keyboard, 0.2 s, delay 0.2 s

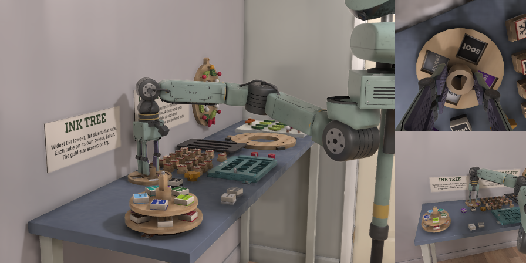R -151 410 1505, 0 100 0, 70 0 71, 37. Camera 450, 0 19 98, 100 0 0

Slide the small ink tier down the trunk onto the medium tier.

> r6 x19
